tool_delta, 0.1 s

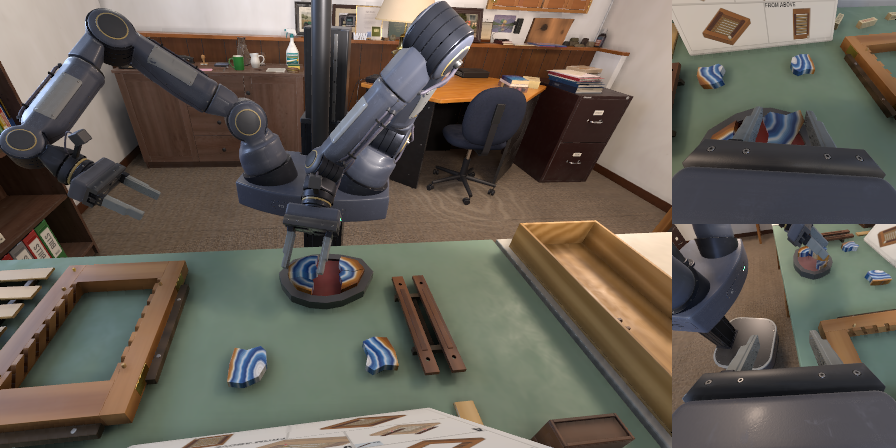R -405 390 592, 83 55 2, 3 -1 -100, 72. L -48 437 461, -16 58 -80, -98 0 19, 61. Base. Camera 1308, 2 59 81, 100 -4 0

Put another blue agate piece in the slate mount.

R500500500 L486509485512500492490 B500500500
